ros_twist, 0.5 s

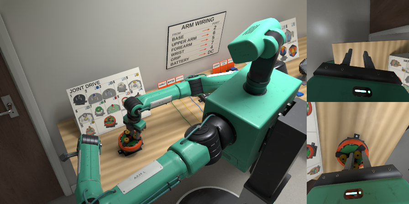R 495 186 908, 0 0 -100, -99 -11 0, 25. L 509 504 945, 30 17 -94, 86 -48 18, 36. Base. Camera -192 769 1996, 50 -52 -69, -72 -70 1

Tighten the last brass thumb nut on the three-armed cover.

right_twist: {linear: {x: 0.000, y: 0.000, z: 0.000}, angular: {x: 0.00, y: 0.00, z: 1.70}}
right_gripper: {position: 0.040}
left_twist: {linear: {x: 0.000, y: 0.000, z: 0.000}, angular: {x: 0.00, y: 0.00, z: 0.00}}
left_gripper: {position: 0.036}
cmd_vel: {linear: {x: 0.000, y: 0.000}, angular: {z: 0.000}}
